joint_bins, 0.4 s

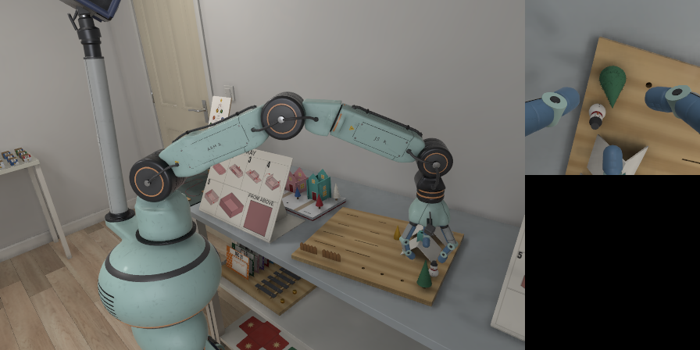R joints 53 59 53 5 64 -142, 396 -541 128, 1 0 -100, 6 100 0, 61, tips 0 -39 146, 33 19 146, -33 19 147. Torso joints 306. Base. Camera -400 -899 701, 59 72 -38, 74 -66 -10

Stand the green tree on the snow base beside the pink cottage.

127 138 129 128 117 128 89 128 133 128 123 125 128 132 126 128 128 128 128 128
